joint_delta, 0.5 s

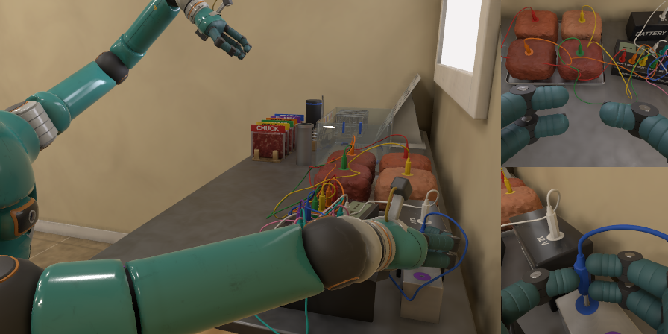R joints 93 68 -57 68 -48 22 -138, 804 -235 95, 77 59 -24, 60 -80 -3, 5, tips 0 -12 130, 12 9 131, -12 10 131. L joints 139 91 -65 88 -74 78 -83, 595 294 349, 66 -35 -66, -48 -88 0, 22, tips 0 20 130, 12 -20 131, -12 -19 130. Torso joints 346. Base. Camera 502 -750 346, 10 96 -26, 99 -11 -1

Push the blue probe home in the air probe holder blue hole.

R489495506496502502490495t500522483i500482488m500481489 L501498500498499501500499t500500500i500500499m500500500 B500500500
